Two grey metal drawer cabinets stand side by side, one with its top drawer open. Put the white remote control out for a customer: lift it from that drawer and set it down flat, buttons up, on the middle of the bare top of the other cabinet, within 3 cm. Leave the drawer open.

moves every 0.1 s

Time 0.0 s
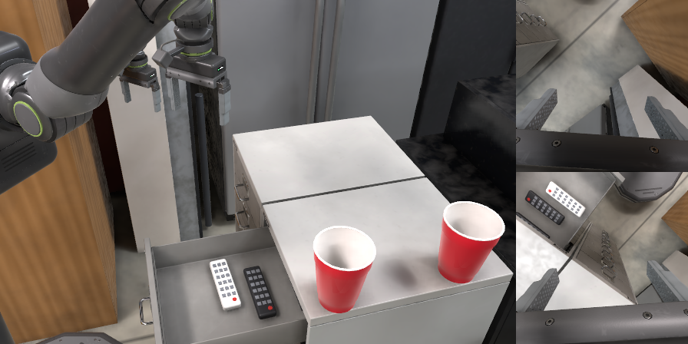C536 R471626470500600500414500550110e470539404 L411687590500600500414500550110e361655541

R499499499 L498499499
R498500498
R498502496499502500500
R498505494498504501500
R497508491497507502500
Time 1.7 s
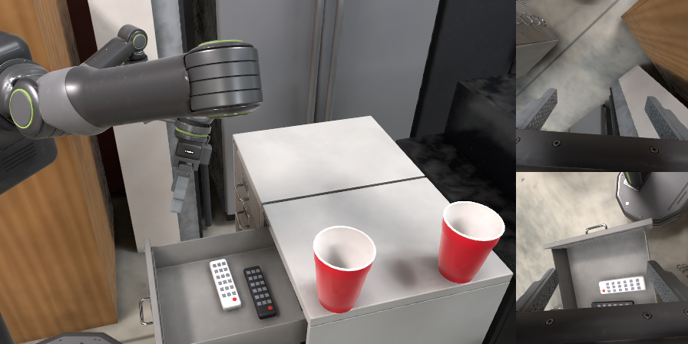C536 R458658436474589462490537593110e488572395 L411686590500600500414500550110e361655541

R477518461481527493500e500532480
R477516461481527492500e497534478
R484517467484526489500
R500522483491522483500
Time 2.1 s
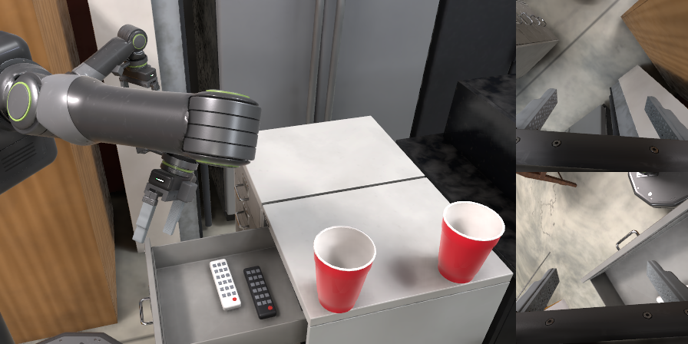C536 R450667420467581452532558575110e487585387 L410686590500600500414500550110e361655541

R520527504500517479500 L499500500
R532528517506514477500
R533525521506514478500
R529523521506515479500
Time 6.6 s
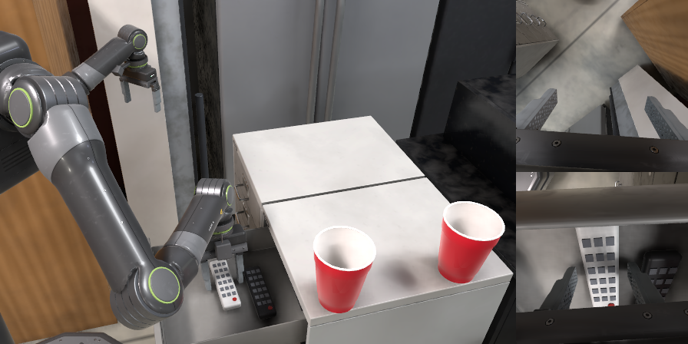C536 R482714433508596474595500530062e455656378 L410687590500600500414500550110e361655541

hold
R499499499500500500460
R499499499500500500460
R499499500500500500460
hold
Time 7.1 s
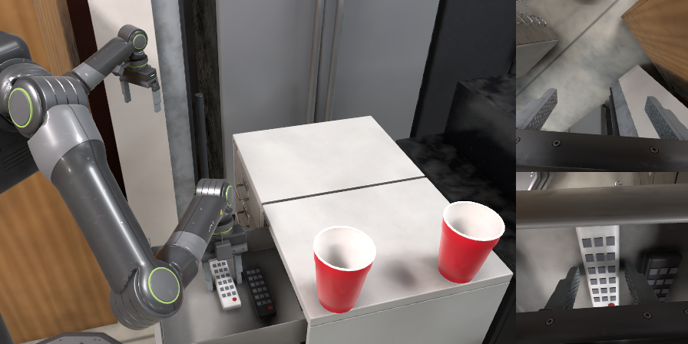C536 R482713433508596474595500530048e455656378 L410687590500600500414500550110e361655541

R499499500500501500460
R499499499500501500460
R499499499500500500500
hold
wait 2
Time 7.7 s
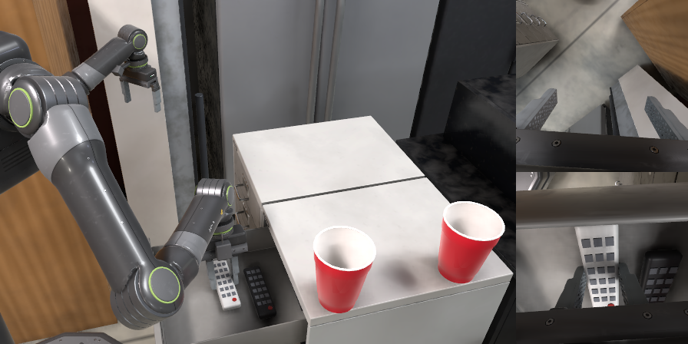C536 R482713433508596474595500530039e456655378 L410687590500600500414500550110e361655541

R499490500
R499479500
R499468500
R500460501
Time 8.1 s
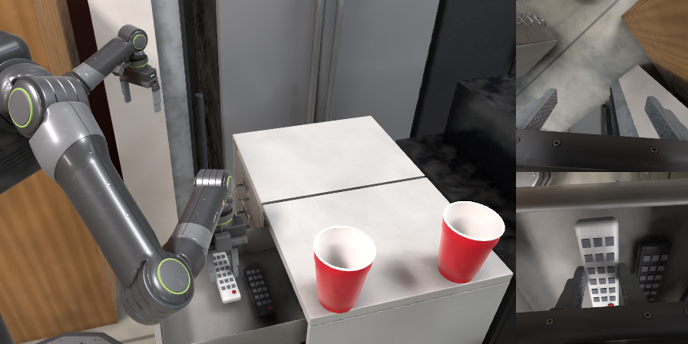C536 R482705433508596474595500530039e462648376 L411687590500600500414500550110e361655541

R501457503
R503459505
R504467507
R504477507
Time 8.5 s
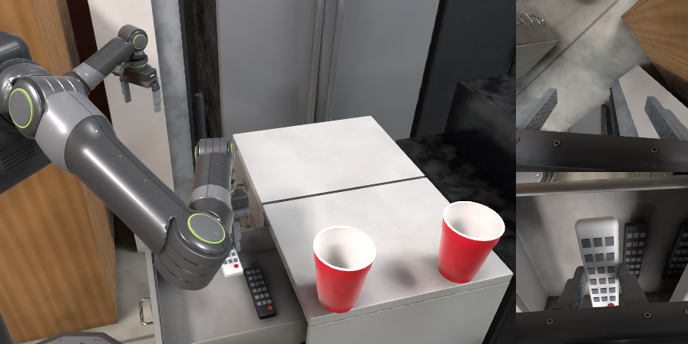C536 R484689436508596474595500530039e477628378 L411687590500600500414500550110e361655541

R502488504
hold
hold
hold
hold
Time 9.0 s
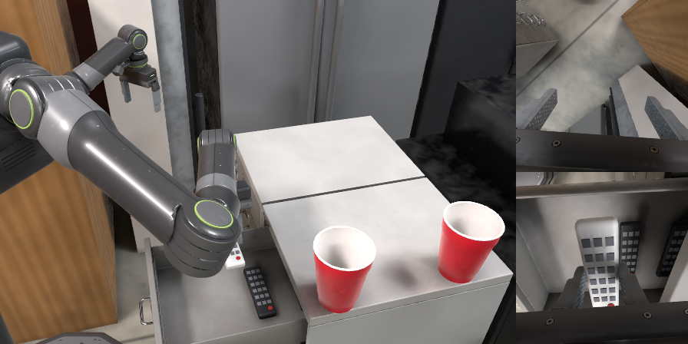C536 R485686437508596474595500530039e479625379 L410687590500600500414500550110e361655541

R509496503500498500500
R520492507500496500500
R531487510500493500500
R540484514501490500500
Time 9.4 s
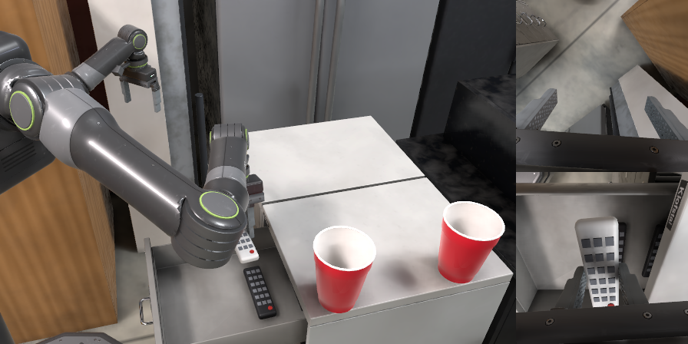C536 R493683440509596474593501536039e482622382 L410687590500600500414500550110e361655541

R544483517501487500500
R544484520501485500500
R542486525501484499500
R539488530501483499500
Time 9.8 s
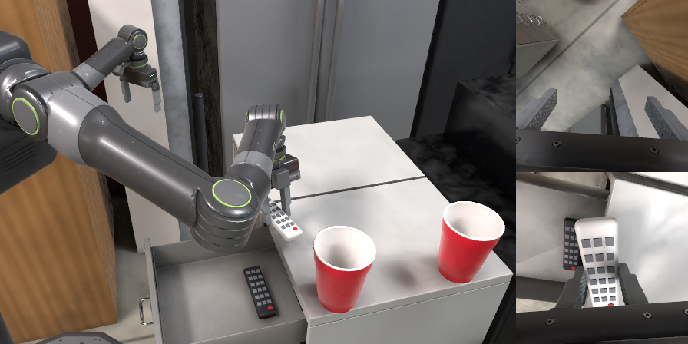C536 R513677449513597478584501555039e487624391 L411687590500600500414500550110e361655541

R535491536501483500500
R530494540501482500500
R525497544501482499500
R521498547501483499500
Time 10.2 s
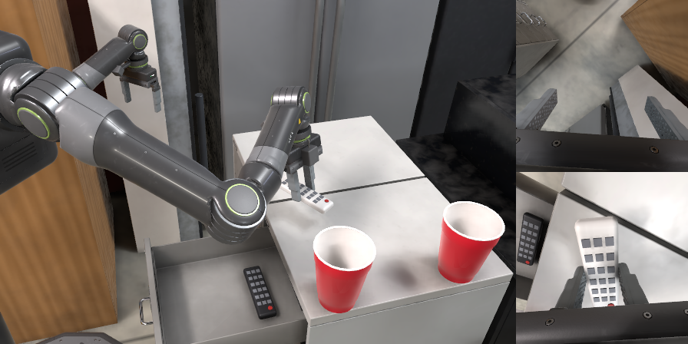C536 R528674467518597484566501575039e489639411 L411687590500600500414500550110e361655541

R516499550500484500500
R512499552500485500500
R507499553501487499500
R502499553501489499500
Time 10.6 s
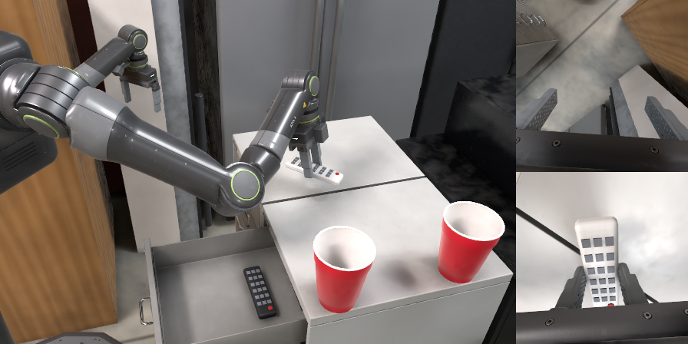C536 R534674490520597489548501588039e488647437 L411687590500600500414500550110e361655541

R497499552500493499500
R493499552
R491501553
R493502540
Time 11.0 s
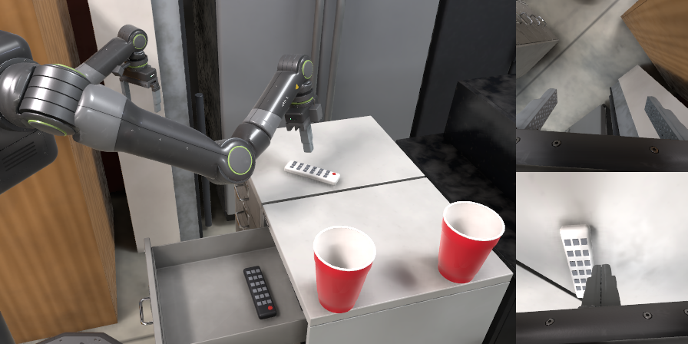C536 R533675513520597490542501591000e483646461 L410687590500600500414500550110e361655541

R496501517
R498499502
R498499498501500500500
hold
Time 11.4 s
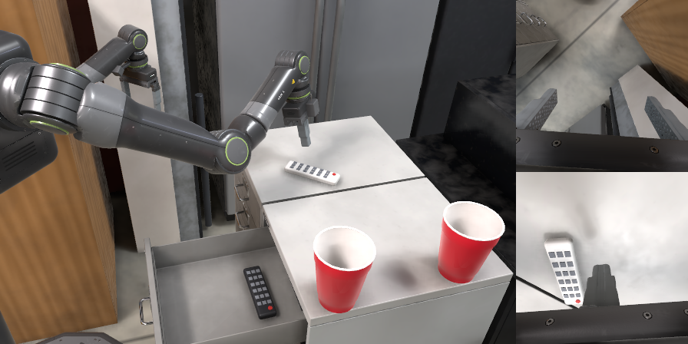C536 R532675517521597490542500591000e482646465 L411687590500600500414500550110e361655541

hold
R499499496500500500540
R499498490500500499540
R500498483499501499540 L499499498
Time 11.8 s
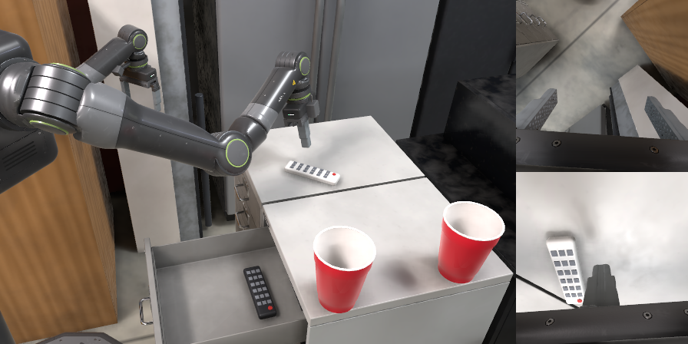C536 R532675515521597490542500591000e482647463 L410687590500600500414500550110e361655541

R501498479499501498540
R502499475499501498540
R502502474499501498540 L498499500
R502506477499501498526
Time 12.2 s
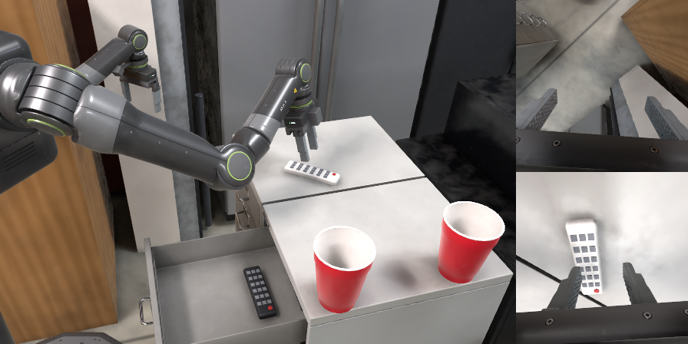C536 R534675505524596488544500590058e484649454 L411687590500600500414500550110e361655541

R501511483500501499500
R500513489500501499500
R499513495
R498511499
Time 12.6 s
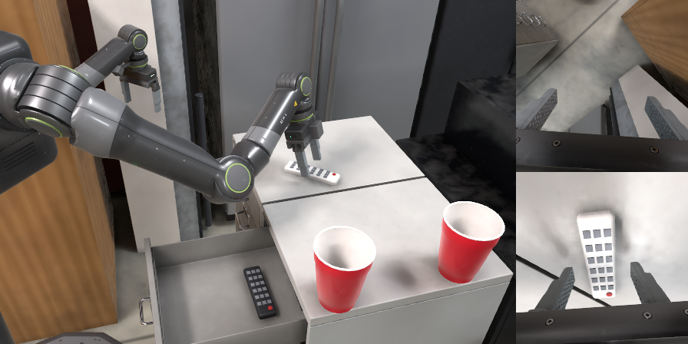C536 R535681500525596488545500589070e483652448 L411687590500600500414500550110e361655541

R498509499
R498506499
R499505499
hold
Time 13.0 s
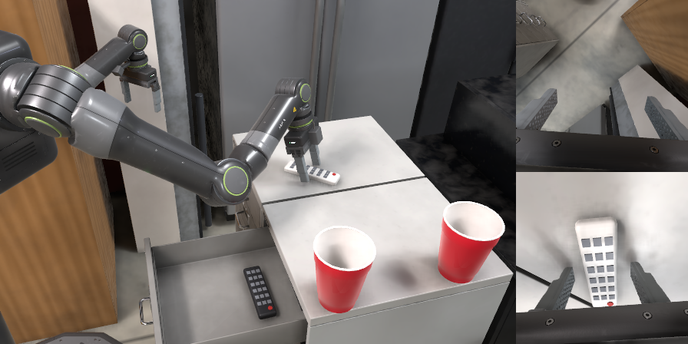C536 R535685500525596488545500589070e482653448 L411687590500600500414500550110e361655541

hold
R498498500500500500460
R498498500500500500460
R498499499500500500460
R499499499
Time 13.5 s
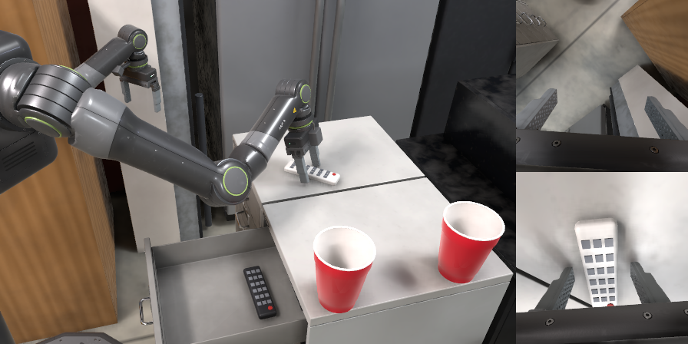C536 R535685500525596487545500589069e482653448 L411687590500600500414500550110e361655541

hold
R499498500500500500460
R498498500500500500460
R498498499500500500490
R498498499500500500490
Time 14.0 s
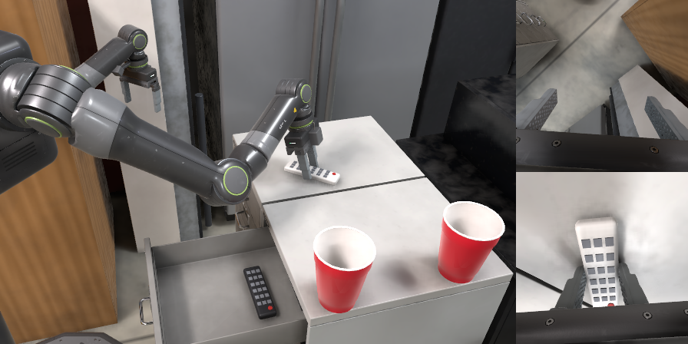C536 R535685500524596487545500589039e482653448 L411687590500600500414500550110e361655541

R498499499500500499490
hold
hold
hold
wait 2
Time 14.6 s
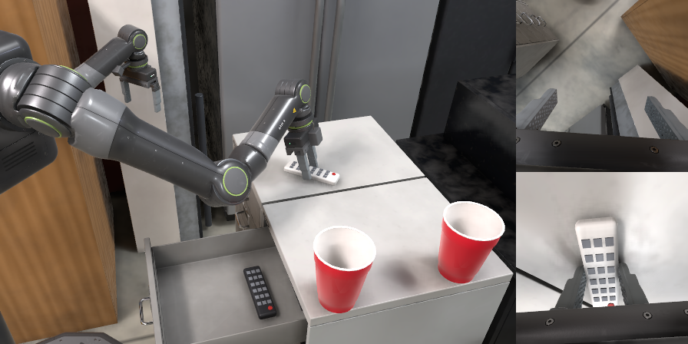C536 R535685500525596487545500589039e482653448 L411687590500600500414500550110e361655541

R500490502
R502482505
R503481509500500500500
R504486511
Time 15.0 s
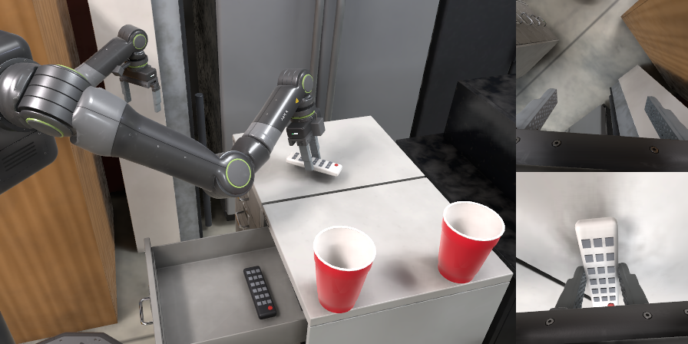C536 R536679503525596487545500589039e483650451 L411687590500600500414500550110e361655541

R502491508
hold
hold
hold
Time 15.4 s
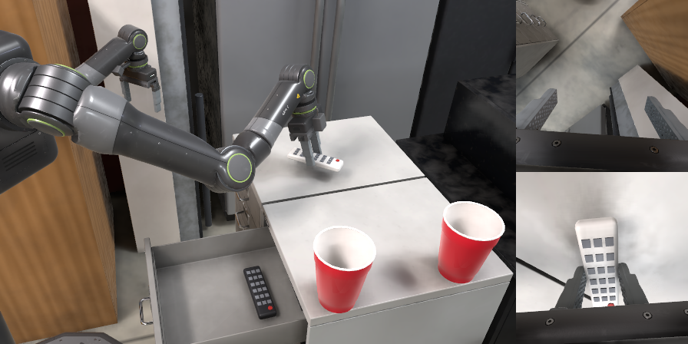C536 R537678505525596487545500589039e484649454 L411687590500600500414500550110e361655541

hold
R502499508
R505499518500499500500
R508500528500497500500
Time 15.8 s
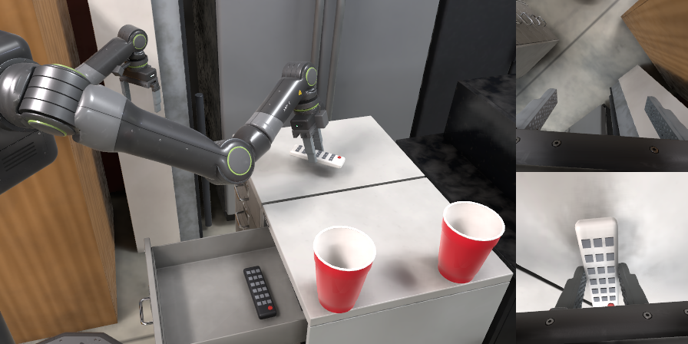C536 R539678510524596487544501590039e483647458 L411687590500600500414500550110e361655541

R510502533500497499500
R510505532500497499500
R508507527500497499500
R505508518
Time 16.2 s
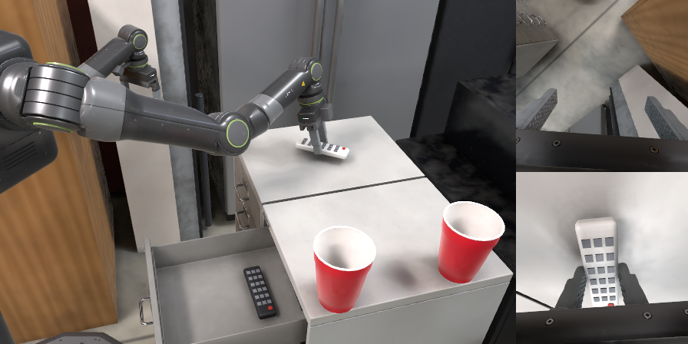C536 R544682523525596488540501592039e482639473 L411687590500600500414500550110e361655541

R502508511
R500508505
R499506502
R498502500
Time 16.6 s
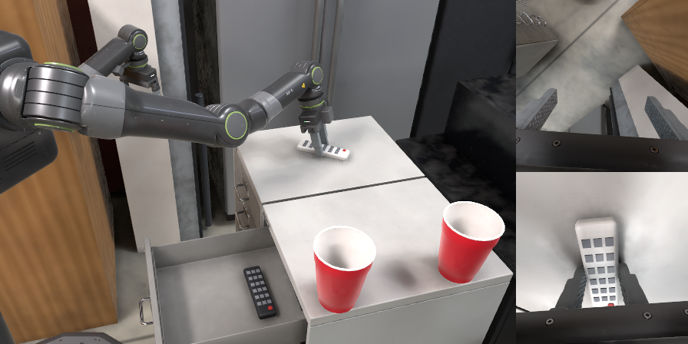C536 R545685526525596488540500592039e480637478 L411687590500600500414500550110e361655541

hold
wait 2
R498500499500500500517
hold
hold
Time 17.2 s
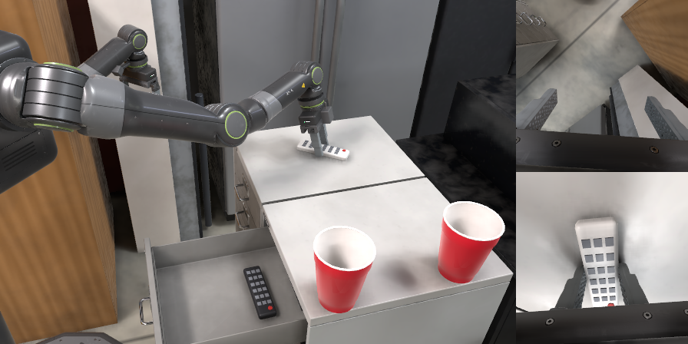C536 R545685526525596489540500592044e480637478 L410687590500600500414500550110e361655541

hold
hold
hold
R498493499500500499524
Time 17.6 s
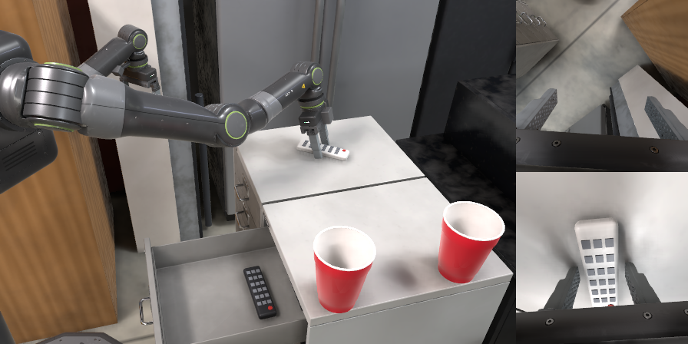C536 R545685526525596489540500592063e480637478 L411687590500600500414500550110e361655541

R497483499
R494472500500500500540
R489461502
R483456505
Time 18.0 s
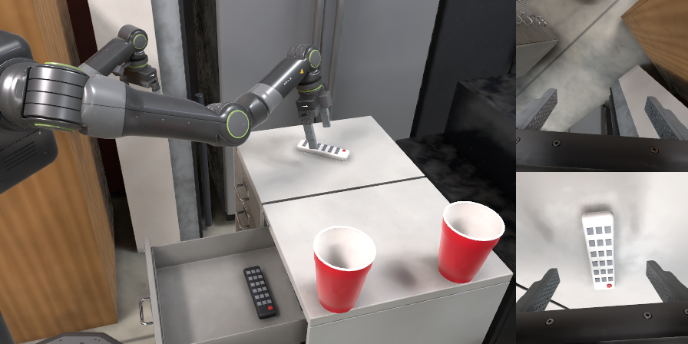C536 R542672527526596489540500592110e481636477 L411687590500600500414500550110e361655541

R479458508
R478465508
R480474507
R486484504
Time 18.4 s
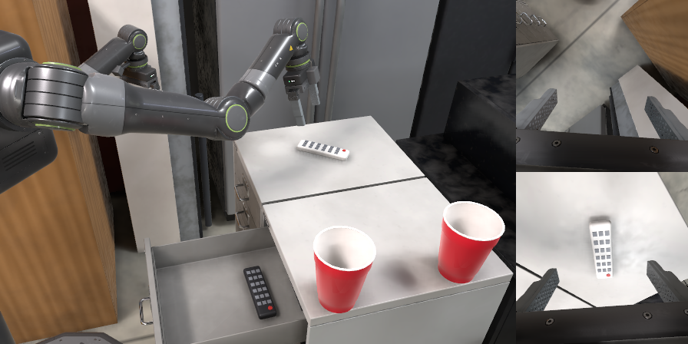C536 R534659531526596489540500592110e481634480 L410687590500600500414500550110e361655541

R493493501
hold
hold
hold
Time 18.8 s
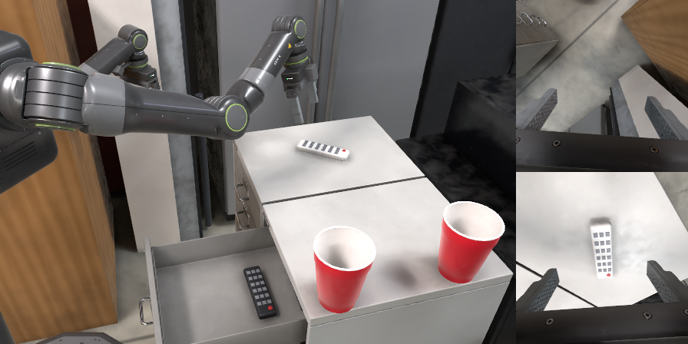C536 R533658531526596489540500592110e480634480 L411687590500600500414500550110e361655541

hold
hold
hold
hold
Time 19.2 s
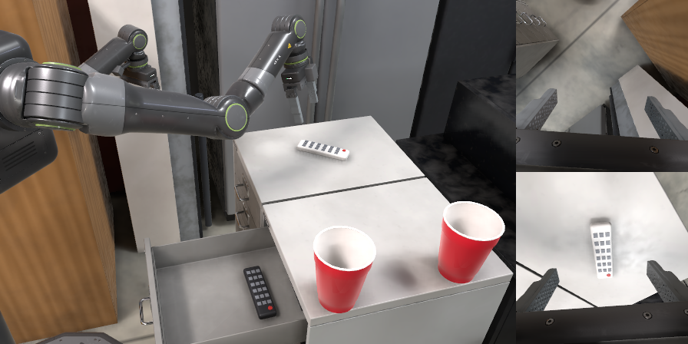C536 R533658531526596489540500592110e480634481 L411687590500600500414500550110e361655541

hold
